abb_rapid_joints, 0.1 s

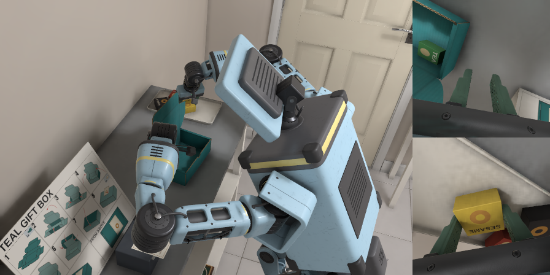R joints 135 40 -112 83 -96 76 -98, 644 -315 889, 24 -20 -95, 62 79 -1, 61. L joints 135 52 -88 120 101 -83 83, 461 181 981, 14 -20 -97, -23 95 -23, 30. Torso joints 351. Base. Camera -81 1048 1975, 32 -70 -63, -89 -45 5
T_ROB_R: MoveAbsJ [135.5,39.8,-112.4,82.9,-95.8,75.9,-98.2], vmax, fine, tool0;
T_ROB_R: g_MoveTo 61.0;
T_ROB_L: MoveAbsJ [135.2,52.0,-88.4,120.1,100.7,-82.8,83.2], vmax, fine, tool0;
T_ROB_L: g_MoveTo 29.7;
Set_torso [351.4];
Set_base [0.0,0.0,0.0];

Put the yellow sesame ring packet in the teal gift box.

T_ROB_R: g_MoveTo 56.2;
Set_base [-0.1,0.0,0.0];
